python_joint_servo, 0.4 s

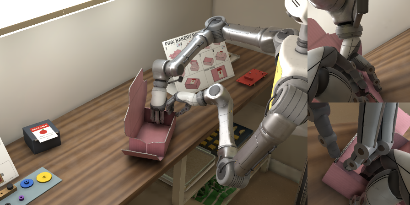R joints 70 52 -83 105 94 -48 -31, 586 -115 31, 0 -13 -99, -4 99 -13, 7, tips 17 40 134, 25 63 135, 7 62 135, -11 64 131. L joints 23 -1 -62 109 -37 -88 57, 523 -106 88, 43 -4 -90, -90 9 -44, 15, tips 16 -34 134, 24 -64 135, 7 -67 135, -11 -67 132. Torso joints 770. Base. Camera 223 1409 1063, 22 -83 -52, -96 -26 2
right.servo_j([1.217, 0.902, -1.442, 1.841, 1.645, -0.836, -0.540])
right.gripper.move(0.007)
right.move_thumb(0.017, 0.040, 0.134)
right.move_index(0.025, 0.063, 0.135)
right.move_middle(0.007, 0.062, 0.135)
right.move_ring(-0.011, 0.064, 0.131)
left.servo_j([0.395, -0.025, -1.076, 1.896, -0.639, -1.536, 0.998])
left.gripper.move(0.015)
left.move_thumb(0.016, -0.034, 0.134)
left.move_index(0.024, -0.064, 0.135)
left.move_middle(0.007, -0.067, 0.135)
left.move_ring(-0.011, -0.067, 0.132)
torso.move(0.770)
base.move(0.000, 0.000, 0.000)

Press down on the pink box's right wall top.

right.gripper.move(0.009)
right.move_thumb(0.017, 0.039, 0.134)
right.move_middle(0.007, 0.063, 0.135)
right.move_ring(-0.011, 0.065, 0.131)
left.servo_j([0.409, -0.030, -1.075, 1.912, -0.623, -1.569, 0.984])
left.gripper.move(0.006)
left.move_thumb(0.017, -0.039, 0.133)
left.move_index(0.024, -0.057, 0.132)
